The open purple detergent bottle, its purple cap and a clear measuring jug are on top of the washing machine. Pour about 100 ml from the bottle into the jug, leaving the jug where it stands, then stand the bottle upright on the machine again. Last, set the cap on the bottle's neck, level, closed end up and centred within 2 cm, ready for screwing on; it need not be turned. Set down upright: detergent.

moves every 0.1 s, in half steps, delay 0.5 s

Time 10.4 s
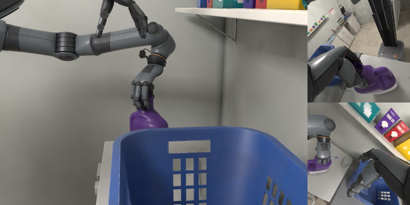C515 R482517496500600499600501507096t517487622i529606624m506607625r482607621e435494411 L495581543500600500557500582048t517499623i525435625m506434625r487443621e427535577

Lm500488499r499485500
Lm500494500r499490499
hold
Lt500498501r500496500
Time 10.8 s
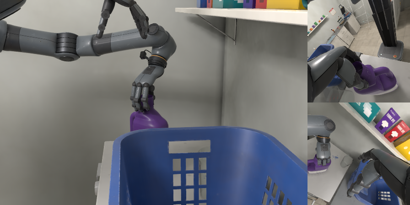C515 R482517496500600499600501507096t517487622i529606624m506607625r482607621e435494411 L495582543500600500557500582065t517501623i527420625m506420625r485428621e427536577

Lt500497501
Lt500496501
Lt500496501
Lt500496501
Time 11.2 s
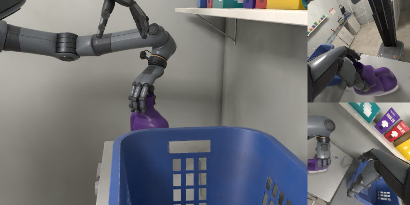C515 R482517496499600499600501507096t517487622i529606624m506607625r482607621e435494411 L495582543500600500557500582083t516508623i528409624m506408625r483409621e427536578

Lt500496501
hold
hold
hold
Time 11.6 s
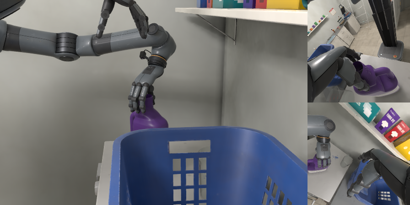C515 R482517496499600499600501507096t517487622i529606624m506607625r482607621e435494411 L495582543500600500556500583081t517506623i528409624m506408625r483408621e427536578

hold
Lt499499500
Lt499499499
hold
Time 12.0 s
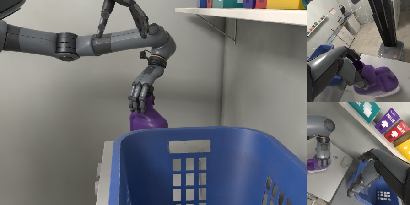C515 R482517496499600499600501507096t517487622i529606624m506607625r482607621e435494411 L495582543500600500556500583078t517503624i528409624m506408625r483408621e427536578

hold
hold
Lt500500501
hold
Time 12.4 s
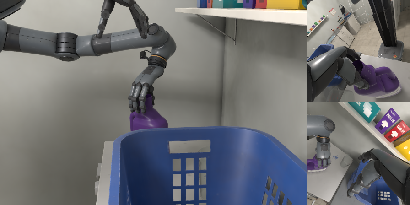C515 R482517496499600499600501507096t517487622i529606624m506607625r482607621e435494411 L495582543500600500556500583078t517503624i528409624m506408625r483408621e427536578

hold
Lt501499500
hold
hold
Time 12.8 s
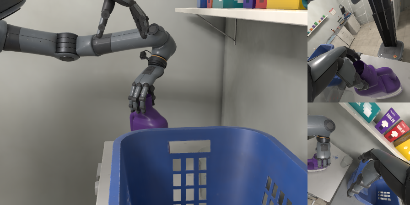C515 R482517496499600499600501507096t517487622i529606624m506607625r482607621e435494411 L495582543500600500557500582079t516504623i528409624m506408625r483408621e427536577

hold
hold
hold
hold
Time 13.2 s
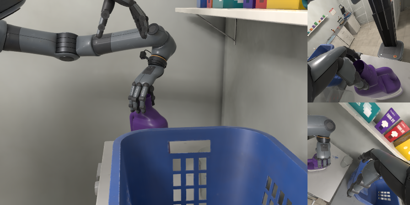C515 R482517496499600499600501507096t517487622i529606624m506607625r482607621e435494411 L495582543500600500557500582079t517504624i528409624m506408625r483408621e427536577

hold
hold
hold
hold
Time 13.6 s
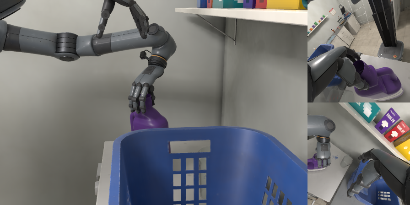C515 R482517496499600499600501507096t517487622i529606624m506607625r482607621e435494411 L495582543500600500557500582079t517504623i528409624m506408625r483408621e427536577

hold
hold
hold
hold
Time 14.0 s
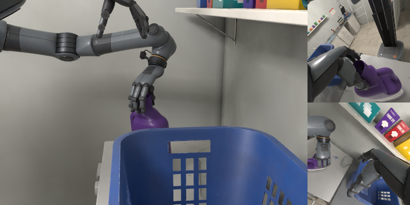C515 R482517496499600499600501507096t517487622i529606624m506607625r482607621e435494411 L495582543500600500557500582079t517504623i528409624m506408625r483408621e427536577

hold
hold
hold
hold
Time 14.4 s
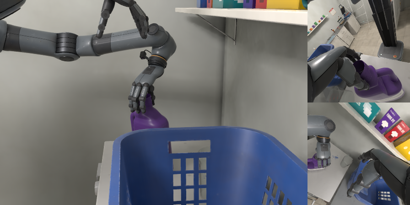C515 R482517496499600499600501507096t517487622i529606624m506607625r482607621e435494411 L495582543500600500557500582079t517504623i528409624m506408625r483408621e427536577

hold
hold
hold
L505498507500494500500t500496501i500503501m500501500r500503500
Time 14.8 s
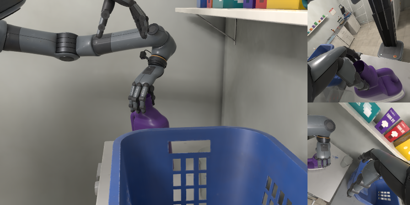C515 R482517496499600499600501507096t517487622i529606624m506607625r482607621e435494411 L495582543500600500557500582080t517504623i528409624m506408625r483408621e427536577

L510498514500486500500t500493501i500504500r501506500
L514498518500482500500t500495501i500502500m500499500r500503500
L515496520500480500500t500499500i500495500m500496500r500496500
L517496521500480500500t501506500i501489500m500491500r499488500
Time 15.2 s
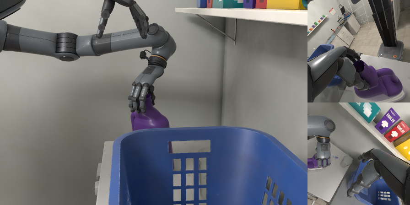C515 R482517496499600499600501507096t517487622i529606624m506607625r482607621e435494411 L495582543500600500557500582080t517505623i528409624m506408625r483408621e427536577

L515496520500480498500t501502500i501494500m500496500r499492500
L516496518500480498500t501506499i501492500m500493500r499491500
L515496520500480500500t501504499i500496500m500496500
L517496521498480500500t501510497i501492498m500491499r499492500
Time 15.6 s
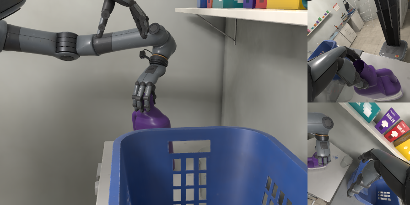C515 R482517496499600499600501507096t517487622i529606624m506607625r482607621e435494411 L498581546500600500546500589076t516501624i527410625m506407625r484411621e426535578

L516494518500480500500t501508498m500494500r499494499
L510478514500482500500t501506498
L503456505500484498500e490484525
L497434504500476500500t500498501
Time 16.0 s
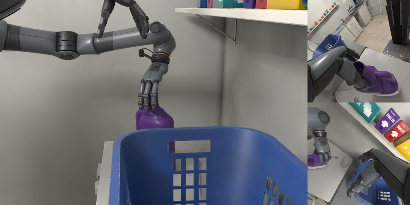C515 R482517496499600499600501507096t517487622i529606624m506607625r482607621e435494411 L502581551500600500532500595093t517508623i529398625m506399625r483399622e426534579

L495428507498464502500t499497502
L490448515495452505500
L483476522493442509500
L480490525492436511500
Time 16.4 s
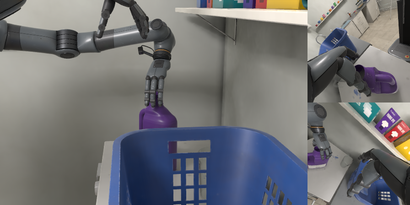C515 R482517496499600499600501507096t517487622i529606624m506607625r482607621e435494411 L504576554500600500519500598096t518517620i529398625m506393625r482393621e425532582

L480492525490436511500e438506562
L480492523490436511500
L478492523490436511500
L478492523492436511500
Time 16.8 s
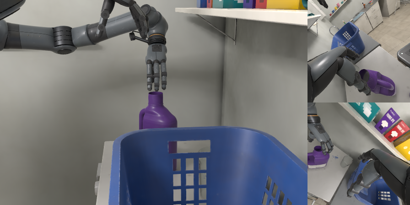C515 R482517496499600499600501507096t517487622i529606624m506607625r482607621e435494411 L502565556497600497485503599096t517514622i529398625m506393625r482393621e417532593

L478492523492436511500
L478494523490438511500
L478496523488438510500
L476502525485438508500e433472531
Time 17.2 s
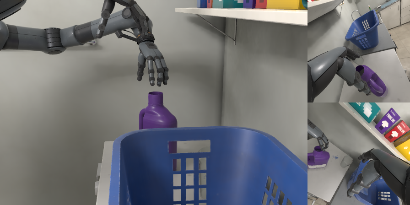C515 R482517496499600499600501507096t517487622i529606624m506607625r482607621e435494412 L498563562492599488440505580096t517514622i529398625m506393625r482393621e404532606

L474510528479438503500e425466529
L469520530472440498500
L465530531467442493500
L465534529467446491500
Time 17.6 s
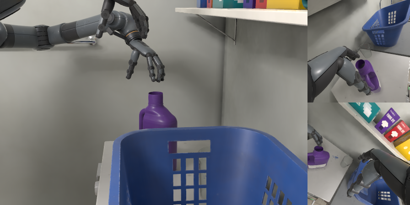C515 R482517496499600499600501507096t517487622i529606624m506607625r482607621e435494411 L493562567492597478410503544096t517514622i529398625m506393625r482393621e390529613

L468536528467448489500
L469536522465452489500e435506505
Re500500498 L469536516467456489500e433570502
L469536522467452489500
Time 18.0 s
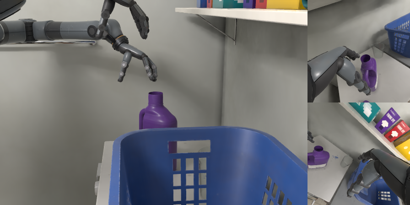C515 R482517496499600499600501507096t517487622i529606624m506607625r482607621e435494412 L487565573508591460400508499096t517514622i529398625m506393625r482393621e373521619

L467536532465446489500
L467540534462446486500
L471548532458450480500
L484556524456462471500
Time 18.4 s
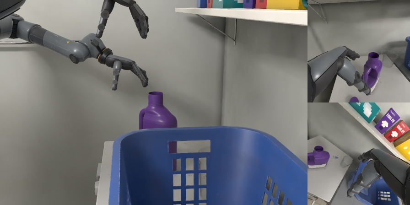C515 R482517496499600499600501507096t517487622i529606624m506607625r482607621e435494411 L481572577531578446408511462096t517514622i529398625m506393625r482393621e358523620

L500566516455476463500
L509572509457488459500
L514570504462496458500
L519560495469498463500
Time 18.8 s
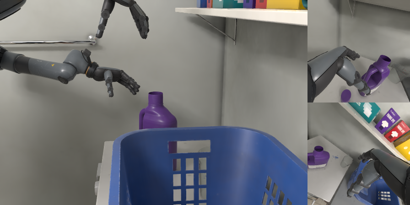C515 R482517496499600499600501507096t517487622i529606624m506607625r482607621e435494412 L475580583560558444430505429096t517514622i529398625m506393625r482393621e341559608

L527554482478498471500
L533542470486500482500
L531530466493500491500
L526518473
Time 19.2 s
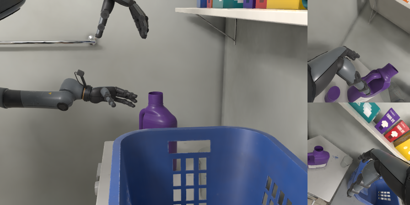C515 R482517496499600499600501507096t517487622i529606624m506607625r482607621e435494412 L476593585577520440438500421096t517514622i529398625m506393625r482393621e336583582

L519512479
L512506488
L503504494
L500500500500500500500
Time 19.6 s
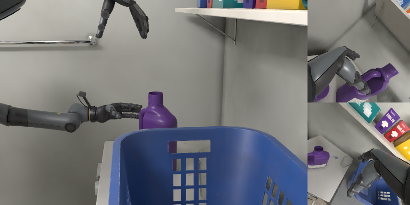C515 R482517496500600499600501507096t517487622i529606624m506607625r482607621e435494411 L482601580579500439439500421096t517514622i529398625m506393625r482393621e345590570

hold
L500500500
hold
Lt501499500
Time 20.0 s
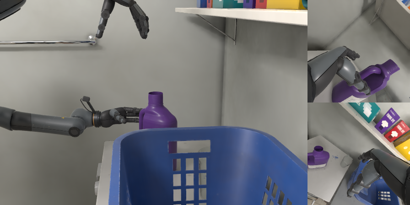C515 R482517496499600499600501507096t517487622i529606624m506607625r482607621e435494411 L485603577579500439439500421096t517514622i529398625m506393625r482393621e348591567

Lt521491502i501488495m500496499r500499500
Lt549460497i502478489m500483496r499492497
Lt559430479i504466478m500469489r498480491
Lt536411460i503470478m500467485r497474486
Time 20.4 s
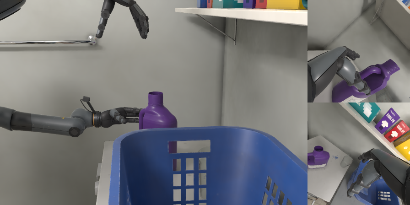C515 R482517496499600499600501507096t517487622i529606624m506607625r482607621e435494412 L485603577579500439439500421096t517514622i529398625m506393625r482393621e348591567

Lt494418455i502481484m500477486r497474482
Lt478449470i501491491m500487489
Lt484480489i500497496m500493494r499492492
Lt492495498i499507504m500501500r500498498
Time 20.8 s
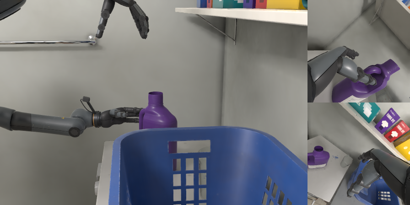C515 R482517496499600499600501507096t517487622i529606624m506607625r482607621e435494412 L485603577579500439439500421085t565479619i531379616m506376621r481384617e348591567

Lt500501501i497529511m500521512r501511508
Lt502503503i495548506m500547513r503535515
Lt505505504i496543497m500554502r505551508
Lt504504503i498525493m500539496r504545499
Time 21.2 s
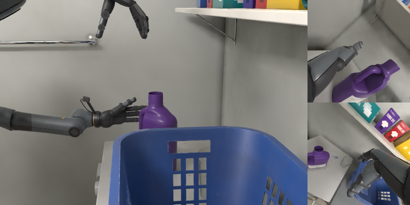C515 R482517496499600499600501507096t517487622i529606624m506607625r482607621e435494412 L485603577579500439439500421027t564400575i533362602m506351605r478359600e348591567

Lt502503502i499509496r502529492
Li500505497m500507497
Li500503498
L503500496r500501499
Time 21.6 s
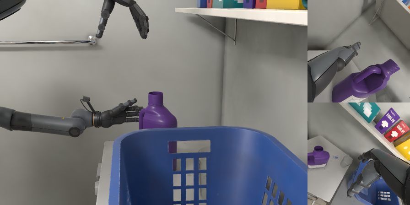C515 R482517496499600499600501507096t517487622i529606624m506607625r482607621e435494412 L485603577579500439439500421000t565402578i528408611m506395618r482392614e348591567

L512498486
L524498473498498500500
L532498464498498498500
L534498461498498498500
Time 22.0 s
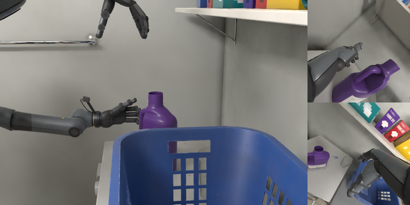C515 R482517496499600499600501507096t517487622i529606624m506607625r482607621e435494412 L485603577579500439439500421000t567405580i527419605m506414612r484421606e348591567

L532498460498498498500
L528500460498498498500
L522498457
L516498458i499509496m500510495r501510495
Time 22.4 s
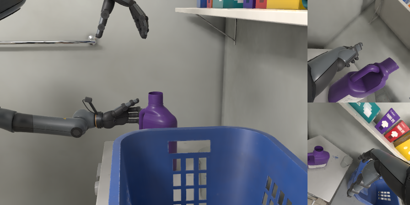C515 R482517496500600499600501507096t517487622i529606624m506607625r482607621e435494412 L490603572580499440440500420000t567405580i527419605m506415611r484421605e352593562

L507500465498500500500i500506496m500507495r500506495
L500500474t499499499i500506496m500507496r500506496
Lt497498499i500505497m500506497r500505497
L499500496t496498499i500506497m500506497r500505497
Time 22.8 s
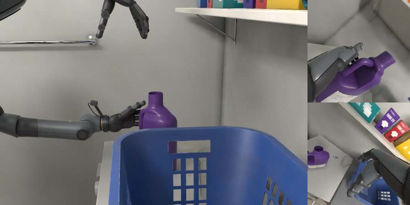C515 R482517496499600499600501507096t517487622i529606624m506607625r482607621e435494411 L496603563580497440440500420000t567405580i527419605m506415611r484421605e358595554

L498500500t501501500i500501500m500503499r500502501
Lm500511490
Li500498502m500511490r500499502
Lm500510490
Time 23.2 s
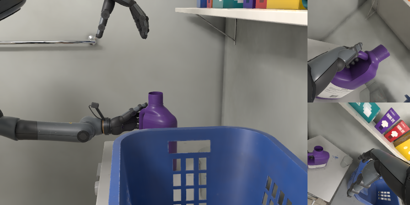C515 R482517496499600499600501507096t517487622i529606624m506607625r482607621e435494412 L497603557580496441440500420000t566404579i527427600m506424606r485429600e359595549

Li500503498m500501499r500503498
Lt499499500m500502498
Lt498499500i500505497m500502497r500504497
Lt496498500i500505496m500503496r500505496
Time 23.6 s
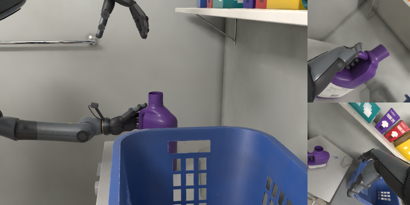C515 R482517496499600499600501507096t517487622i529606624m506607625r482607621e435494412 L497603557580497440440500420000t566405579i526428600m506436597r485431601e358595549

Lt495498499i500506495m500504495r500506496
L502498498t495497499i500506495m500504495r500506495
L502498498500500498500t495498499i500505495m500503495r500505495
L502498500498500498500i500504496m500503496
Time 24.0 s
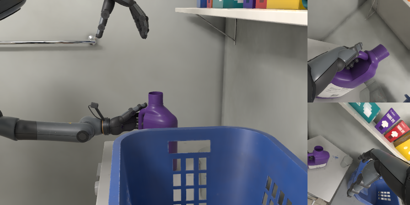C515 R482517496499600499600501507096t517487622i529606624m506607625r482607621e435494412 L497603557580496440440500420000t566405579i526432598m506439593r485434599e358595549

L502498500i500504496m500503496r500503497
L502498500498500498500t498499500i500503496m500502495r500503497
L502498500i500503496m500502495r500503497
L502498500498498498500t501500500i500503496m500502495r500503496
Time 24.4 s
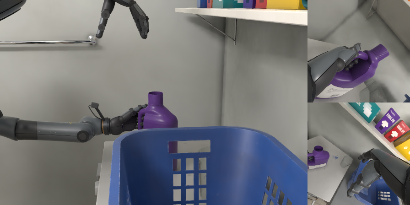C515 R482517496499600499600501507096t517487622i529606624m506607625r482607621e435494411 L497603557580496440440500420000t560402578i526439592m506443588r486441593e359595549

L502496500t503501501i500503496
L502496500498500498500t505502501i500503496m500502495r500503496
L502496502t507503501i500503496r500502496
L502496502498500498500i500503496m500502495r500502496
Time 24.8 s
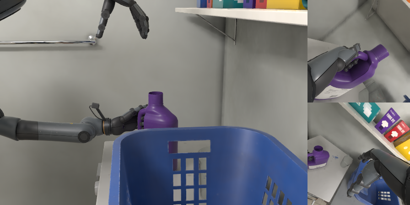C515 R482517496499600499600501507096t517487622i529606624m506607625r482607621e435494411 L498602557580495440440500420000t559401578i526442589m506446584r486444589e360595549

L502496500i500503496r500502496
L500496500498500500500i500502496m500501495r500502496
Li500502496m500501495r500502496
Li500502496m500501495r500502496
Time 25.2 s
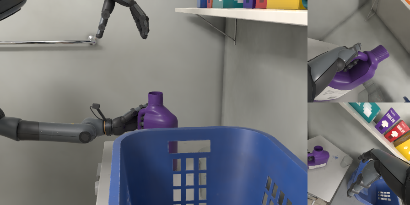C515 R482517496499600499600501507096t517487622i529606624m506607625r482607621e435494411 L499602557580493441441500419000t564403579i525445586m506449581r486447584e361595549

Li500502496m500501495
Li500502496m500501495r500501496
L500494498i500502496r500501496
L500490498500502500500i500502496m500501495r500501496
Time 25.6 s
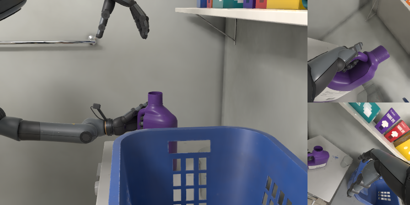C515 R482517496499600499600501507096t517487622i529606624m506607625r482607621e435494412 L499602558580491441441499419000t567405579i525448583m506452578r486449580e361595548

L502484498i500502496
L502478498498500498500i500502496m500501495r500501496
L504472499i500502496
L504468499498500498500i500502496m500500495r500501496
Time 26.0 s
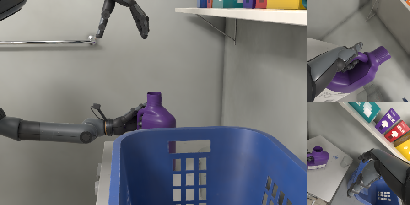C515 R482517496499600499600501507096t517487622i529606624m506607625r482607621e435494412 L499602558580491441441499419000t568405579i525450581m506454576r486451577e361595548

L504462499i500501495m500500495
L507458497498500498500t497499500i500501495r500501496
L507460497499500496500i500501495m500500495
L505468497499500496500t496498500i500501495r500500496
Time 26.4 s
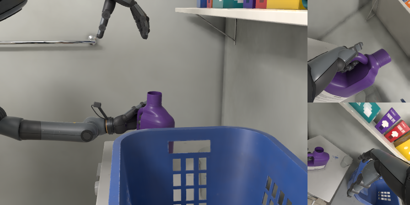C515 R483518496499600499600501507096t517487622i529606624m506607625r482607621e435494411 L500599558580489441441499419000t568405579i525453579m506456572r486452574e362595548

L502474498498500498500t496498499i500501495m500500495r500500496
L500484498t496498499i500501495r500500496
Lt499500500i500501495m500500495r500500496
Lt503502501
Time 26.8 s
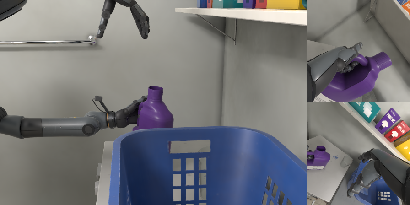C515 R483517496499600499600501507096t517487622i529606624m506607625r482607621e435494412 L502592557580487441441499419000t565404579i525456577m506458569r486454571e363595548

Lt505502501i500501495m500499495r500500496
Lm500499495
Li500501495r500500496
Lt499500500m500499495
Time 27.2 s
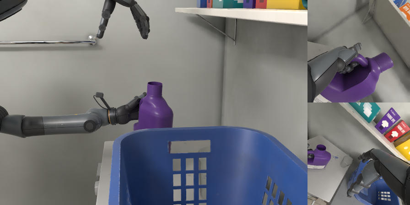C515 R483517496499600499600501507096t517487622i529606624m506607625r482607621e435494412 L503590557580486441441499419000t562403578i524458575m506460567r487456569e364595548

Li500501495m500499495r500500496
hold
L496494497498500502500i500500495m500499495r500500496
L494492497i500500495
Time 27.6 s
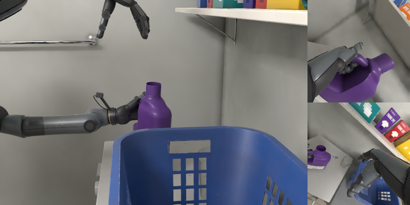C515 R483518496499600499600501507096t517487622i529606624m506607625r482607621e435494412 L503590557580486441441499419000t569406579i524459574m506461565r487457568e364595548

Li500500495m500499495r500500496
Li500500495
Li500500495m500499495r500499496
Li500500495r500499496
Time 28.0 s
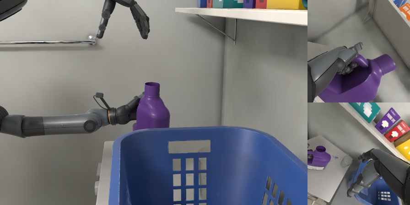C515 R483518496499600499600501507096t517487622i529606624m506607625r482607621e435494412 L503590557580486441441499419000t567405579i524461573m506462564r487458567e364595548

L500492498i500500494m500498495r500499496
L511488492506504503500r500499496
L524484485515506508500m500498495r500499496
L537482481523506511500r500499496
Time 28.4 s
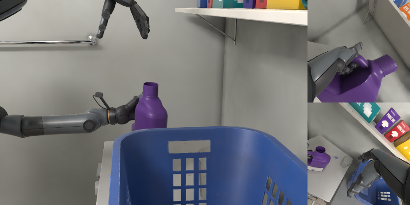C515 R483517496499600499600501507096t517487622i529606624m506607625r482607621e435494412 L502589557580486441441499419000t567405579i524462572m506463563r487459566e363595548

L546480476526508514500i500500494m500498495r500499496
L548478473530508515500
L551476471534508513500r500499496
L549480471534508513500m500498495r500499495e555482536
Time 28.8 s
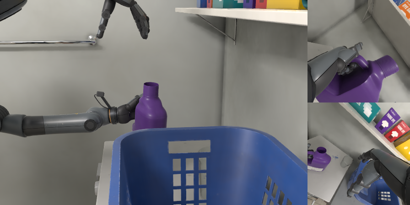C515 R483517496499600499600501507096t517487622i529606624m506607625r482607621e435494411 L505588556579491439439502421000t567405579i524462571m506463562r487460565e366594550

L549478469536508513500e557478537
L547480470536506513500m500498495e556476532
L544482472536506513500m500498495e558472533
L545484470536506513500e560466531
